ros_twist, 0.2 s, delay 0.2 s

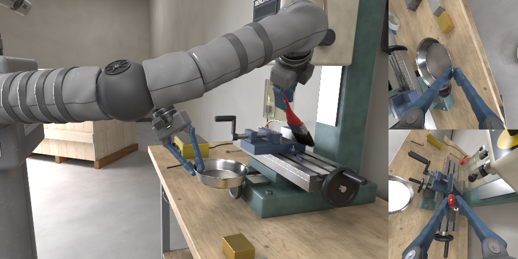R 758 -275 341, 38 68 -63, 73 20 65, 13. L 546 -201 146, 43 -32 -84, -68 50 -54, 4. Camera 320 -916 418, 28 94 -21, 96 -29 1

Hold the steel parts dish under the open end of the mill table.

right_twist: {linear: {x: 0.000, y: 0.000, z: 0.000}, angular: {x: 0.00, y: 0.00, z: 0.00}}
right_gripper: {position: 0.000}
left_twist: {linear: {x: 0.136, y: -0.076, z: -0.074}, angular: {x: 0.00, y: 0.00, z: 0.00}}
left_gripper: {position: 0.000}
